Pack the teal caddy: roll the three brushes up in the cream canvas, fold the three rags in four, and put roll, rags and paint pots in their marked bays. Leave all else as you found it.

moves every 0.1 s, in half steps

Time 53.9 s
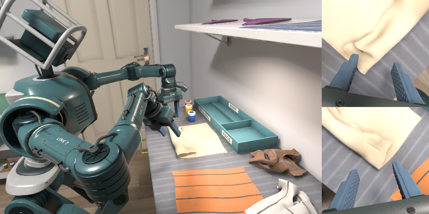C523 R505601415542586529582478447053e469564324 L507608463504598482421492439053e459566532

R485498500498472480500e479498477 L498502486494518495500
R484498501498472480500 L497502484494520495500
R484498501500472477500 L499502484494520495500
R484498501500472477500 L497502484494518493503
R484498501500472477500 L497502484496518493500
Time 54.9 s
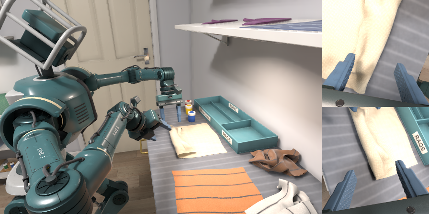C523 R496600415552566554580441494062e454567311 L506609454505595470404497473063e459570532

R490498501500484487500 L497502484496518495500
R496498501501494496500 L497502484494518495500
R501500502
hold
L500500500
hold
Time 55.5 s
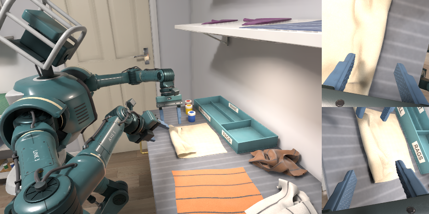C523 R494600415551562560576435502062e451568309 L505610451504594466401500487063e459572531

L502502499502500499503
L507518496511500501500
L514534492518500503500
L517540489521500502500
L516540489521500502500e523494458
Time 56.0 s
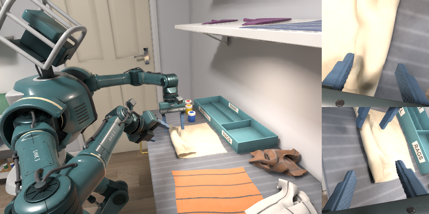C523 R494600415551562560576435502062e452568309 L508617449503598479401500487066e463571524

L510532491513500502500e514498471
L505522494504500501503e505506488
L501520498e501506498
L501520498
L501516498
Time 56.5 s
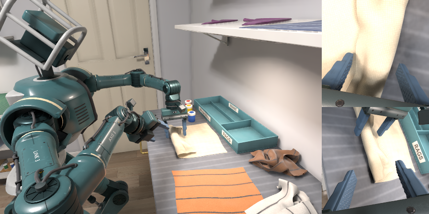C523 R494600415551562560576435502062e452568309 L509623448502599483401500487069e465572520

L499516498
L499512498
hold
hold
hold
L500498500500500500494
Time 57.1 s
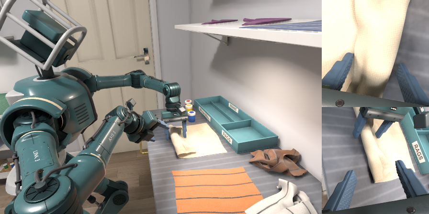C523 R494600416551562560576435502062e452568309 L509625447502599483401500487068e465573520

hold
L500500500500500500494
hold
hold
hold
L498500501500500500494
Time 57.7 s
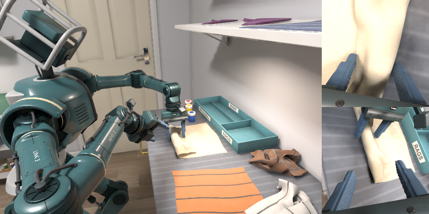C523 R494600415551562560576435502062e451568309 L509625447502599483401500487058e465573520

hold
L498500501
hold
L499500498500500500494
L498500499
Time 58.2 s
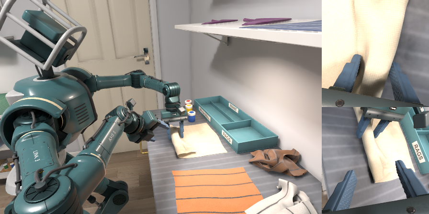C523 R494600416551562560576435502062e452568309 L509625447502599483401500487046e465573520

L498500501500500500496
hold
hold
hold
L500500500500500500494
hold
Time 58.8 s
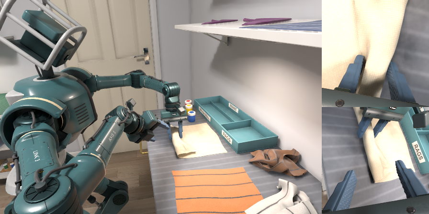C523 R494600416551562560576435502062e452568309 L509625447502599483401500487036e465574520

L500500500500500500494
hold
L499500498500500500494
hold
L500500500500500500494
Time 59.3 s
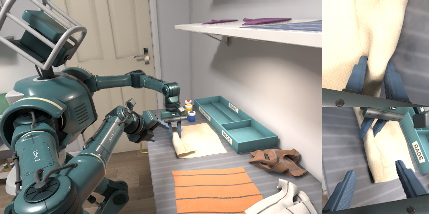C523 R494600416551562560576435502062e452568309 L509625447503599483401500487026e465573520

hold
L500500500500500500494
hold
hold
L500504500501500502504
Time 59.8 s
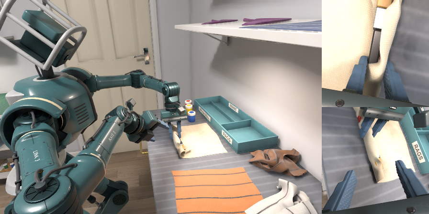C523 R494600416551562560576435502062e452568309 L509625447503598483401500487026e465573520

hold
hold
hold
hold
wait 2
R504496520502494491503 L500494500500500500507
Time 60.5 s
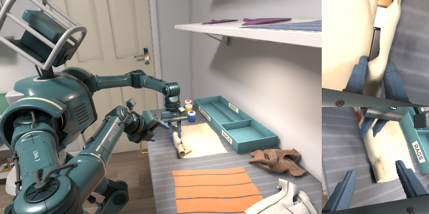C523 R494600416551562560576435502062e452568309 L509625447502599483401500487026e465573520

R509490539505488482500 L498486501
R511488545506486479500 L498480501
R509488545506486479500 L498478499
R509488545506486477500e528510523 L499480498
R510490541506488477500e523514522 L500480500
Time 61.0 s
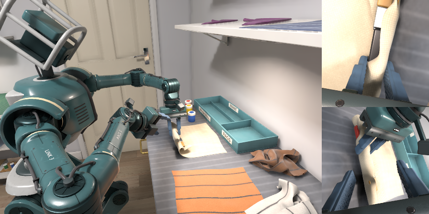C523 R497597427554548569562422507065e459571315 L508620447502599483401500487026e465571520

R507496525505494474500e512522511 L498474501
R503502510505498469500 L496468499
R501502502505500469500 L493464498
R502502499505500469500 L494464500
R501504502503500468500 L496466499
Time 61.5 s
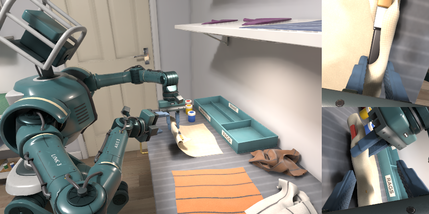C523 R498597431562529573538408505065e459580316 L507612447502599483401500487026e465567520

R501504502503500468500 L496466499
R501502502505500469500 L496466499
R502502499505500469500 L494466500
R500502500505500467500 L493466498
R500502500504502470500 L496468499
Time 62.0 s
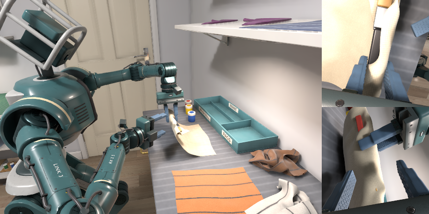C523 R498597431567507574508400501065e454591316 L505602447502599483401500487026e466563520

R500502500503502482500 L498480501
R500500500500500494500
hold
L500500500
hold
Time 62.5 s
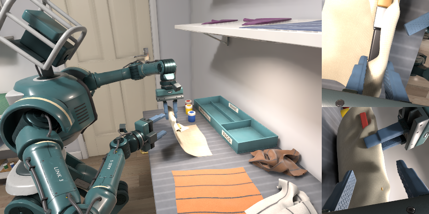C523 R498598431568501573500400501065e453593316 L505600447502599483401500487026e466562520

hold
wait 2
R501500502 L498500499
R504500507 L489500497
R508498514 L480500497
R511498516 L476498497
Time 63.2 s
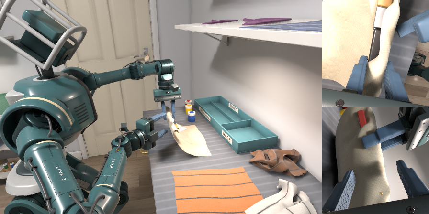C523 R499597433568501574500400501065e455594318 L502600446502599483401500487026e465562521

R511498516 L474498497e495492510
R511498516 L474500495
R510500514 L476500497
R505500509 L485500498
hold
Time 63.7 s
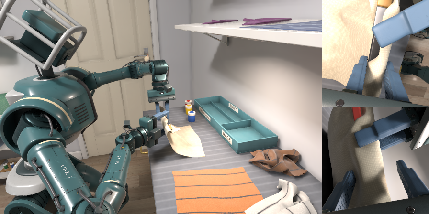C523 R501597437568501573500400501065e458595321 L497600446502599483401500487026e464561523

R500500500
hold
hold
R500500500500500500497
hold
R500500500500500500497
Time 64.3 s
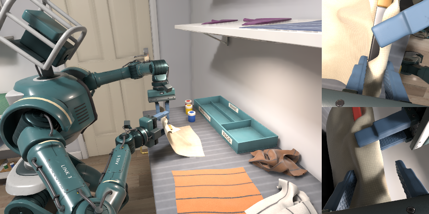C523 R501597437568501573500400501059e458595321 L497600446502599483401500487026e464561523

hold
R500500500502500499497
hold
R500500500500500500497
hold
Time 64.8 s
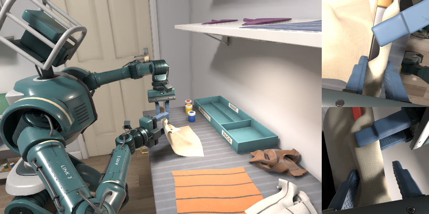C523 R501597437568500573500400500053e458596321 L497600446502599483401500487026e464561523

R500500500500500500497
hold
R500500500500500500497
hold
R500500500500500500497
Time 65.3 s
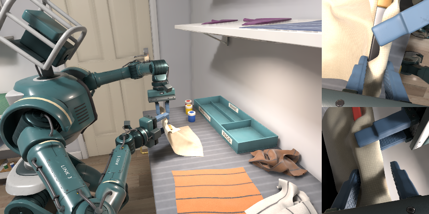C523 R501597437568500573500400500044e458596321 L497600446502599483401500487026e464561523

hold
R500500500500500500497
hold
R500500500500500500497
hold
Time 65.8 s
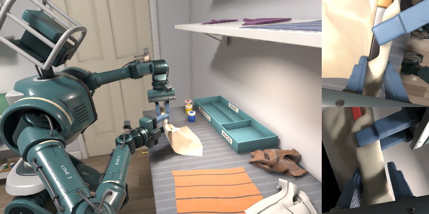C523 R501597437568500573500400500039e458596321 L497600446502599483401500487026e464561523

R500498500500500500497
hold
R500498500500500500497
R500500500
R500500500500500500497
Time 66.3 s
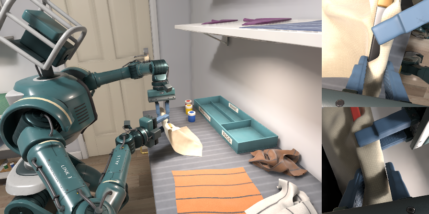C523 R501597437568501573500400500031e458595321 L497600446502599483401500487026e464561523

hold
R500498500500500500497
hold
R500498500499500498497
hold
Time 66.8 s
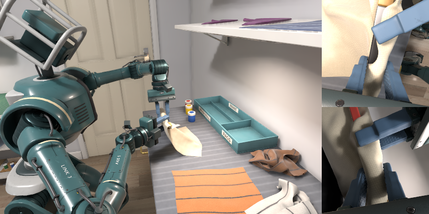C523 R501597437568501573500400501026e458595321 L497600446502599483401500487026e464561523

R500500500502500499497
hold
L500502500500500500500
hold
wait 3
L500500500500500500510
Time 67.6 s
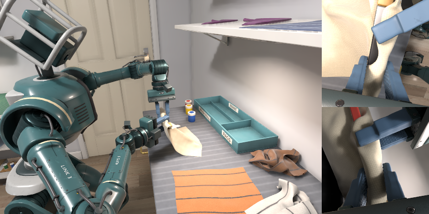C523 R502597437568501573500400501025e458595321 L497600446502599483401500487026e464561523

hold
hold
R500500500500500500497
R500500500500500500508 L500500500500500500512
hold
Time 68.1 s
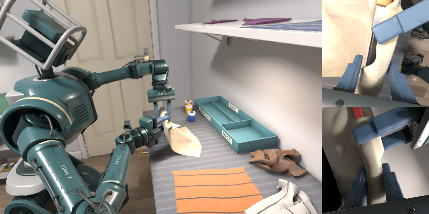C523 R501597437568500573500400500023e458595321 L497600446502599483401500487045e464561523

hold
hold
L500500500500500500512
hold
hold
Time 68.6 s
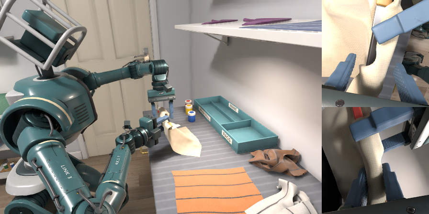C523 R501597437568500573500400500023e458595321 L497600446502599483401500487060e464561523

hold
hold
hold
L497494505495502489500
L495488512489502478505
L494486514486502475500
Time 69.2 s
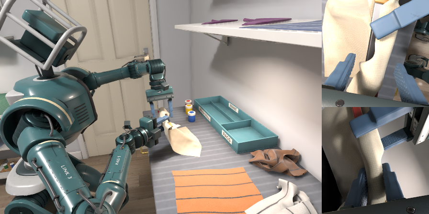C523 R501597437568500573500400500023e458595321 L496599447510597479401508487065e462562527

L496486514487504477500
L496486514489504476500
L494486514488502474505
L493484512486502475500
L495486512487504477500
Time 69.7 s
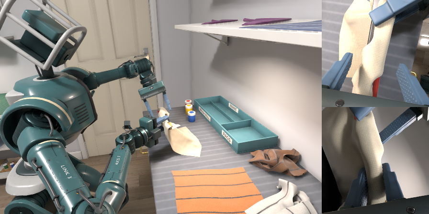C523 R501597437568500573500400500023e458595321 L495595450530590468405527488070e453564539

L498494509490506474500
L500504506493508469500
L499506504492510467500
L499506504492510467500
L499504504493508469500
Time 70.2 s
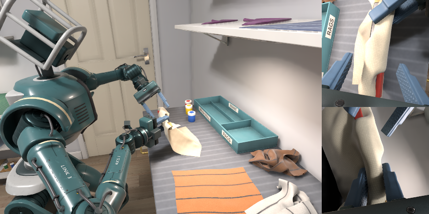C523 R501597437568500573500400500023e458595321 L495595452550575457415552491070e444570548

L499504504493508469500
L499504504492508467500
L497504503492510467500
L497504503492510467500
L497504505495508468500e460522518
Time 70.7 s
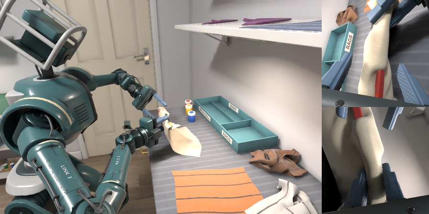C523 R501597437568500573500400500023e458595321 L494596453568550447437577492070e433578554

L499504502499504469500
L502502499503502468500
L503502497503500468500
L503500497503500468500
L503500497505500467500
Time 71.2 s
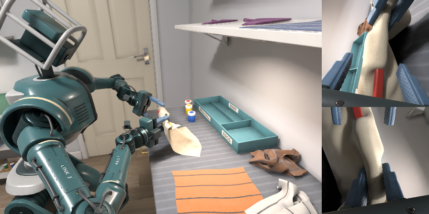C523 R501597437568500573500400500023e458595321 L495597453579529445462593495070e427586555

L504500499505500467500
L502500499504500470500
L502502499505500469500
L501502498505500467500
L501502498504500470500
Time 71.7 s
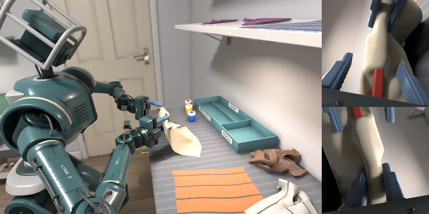C523 R501597437568500573500400500023e458595321 L496597453584506446492600499070e422596554

L507502494503500482500
L516502489500500494500
L519502488
L518504490
hold
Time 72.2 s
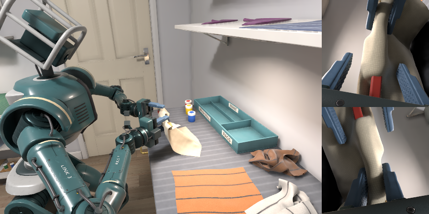C523 R501597437568500573500400500023e458595321 L499598450584500446500600499070e424601551

hold
L500500500
hold
L500500500500500500497
hold
L500500500500500500497
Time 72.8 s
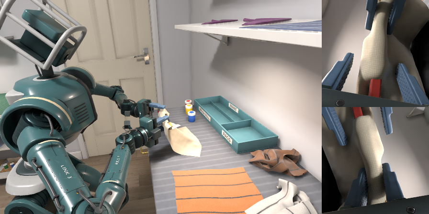C523 R501597437568500573500400500023e458595321 L499598450584500446500600500067e424601550

hold
L500500500500500500497
hold
L500500500500500500497
hold
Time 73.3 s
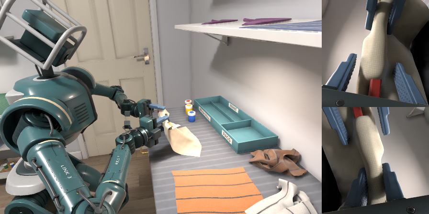C523 R501597437568500573500400500023e458595321 L499598450584500446500600500058e424601550

L500500500500500500497
hold
L500500500500500500497
hold
L500500500500500500497
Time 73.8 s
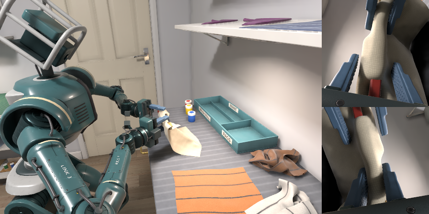C523 R501597437568500573500400500023e458595321 L499598450584500446500600500052e424601550

hold
L500500500500500500497
hold
L500500500500500500497
hold
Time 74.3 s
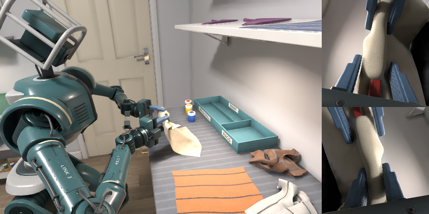C523 R501597437568500573500400500023e458595321 L499598450584500446500600500043e424601550

L500500500500500500497
hold
L500500500500500500497
hold
hold
hold
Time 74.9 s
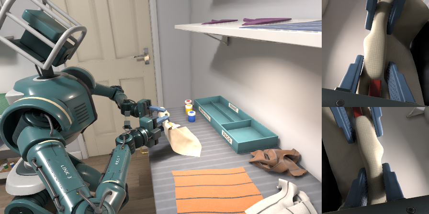C523 R501597437568500573500400500023e458595321 L500598450584500446500600500037e424601550

L500500500500500500497
L500500500500500500496
hold
L500500500500500500497
hold
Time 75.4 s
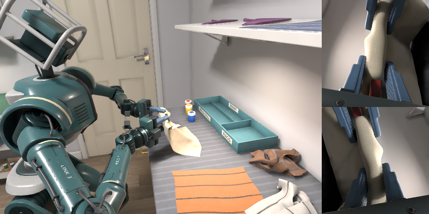C523 R501597437568500573500400500023e458595321 L500598450584500446500600500030e424601550

L500500500500500500497
hold
L500500500500500500497
hold
L500500500500500500497
